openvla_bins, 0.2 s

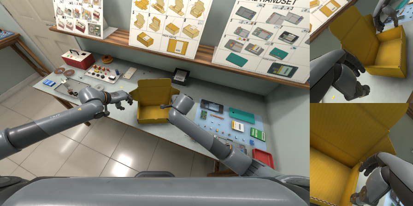R 114 30 703, 0 58 81, 9 -81 58, 58, tips 16 10 124, 27 85 125, 6 84 125, -16 83 121. L -167 14 675, 12 49 86, -70 66 -28, 32, tips 17 -23 123, 26 -71 125, 6 -71 125, -15 -71 121. Base. Head 0 54. Camera 1470, 0 -58 -81

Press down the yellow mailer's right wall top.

141 119 105 128 117 128 148 128 128 128 128 128 128 128 128 128 128 128 128 109 134 119 134 116 106 84 128 128 128 128 128 128 128 128 128 128 128 128 128 128 128 128 128
